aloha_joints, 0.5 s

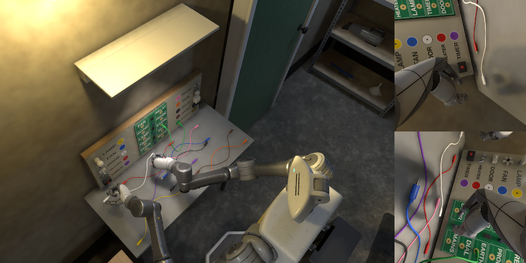R joints 40 1 -52 76 -28 -66 1, 728 55 97, 67 -55 -51, 63 77 0, 15, tips 15 28 134, 17 72 136, 7 47 80, -11 43 71. L joints 19 35 -25 98 -9 -50 -15, 727 388 99, 56 66 -51, -76 65 0, 15, tips 15 -29 134, 17 -73 135, 7 -47 80, -11 -43 71. Torso joints 808. Base. Camera 113 529 1492, 35 -43 -83, -72 -69 6
[0.330, 0.618, -0.439, 1.711, -0.155, -0.877, -0.266, 0.14, 0.015, -0.029, 0.134, 0.017, -0.073, 0.135, 0.007, -0.047, 0.080, -0.011, -0.043, 0.071, 0.699, 0.011, -0.915, 1.319, -0.493, -1.150, 0.010, 0.15, 0.015, 0.028, 0.134, 0.017, 0.072, 0.136, 0.007, 0.047, 0.080, -0.011, 0.043, 0.071, 0.808, 0.000, 0.000, 0.000]

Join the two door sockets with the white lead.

[0.362, 0.561, -0.443, 1.539, -0.207, -0.758, -0.246, 0.14, 0.016, -0.029, 0.134, 0.017, -0.073, 0.135, 0.007, -0.047, 0.080, -0.011, -0.043, 0.071, 0.771, -0.026, -0.911, 1.049, -0.515, -0.994, 0.129, 0.14, 0.015, 0.028, 0.134, 0.017, 0.072, 0.136, 0.007, 0.047, 0.080, -0.011, 0.044, 0.071, 0.808, 0.000, 0.000, 0.000]
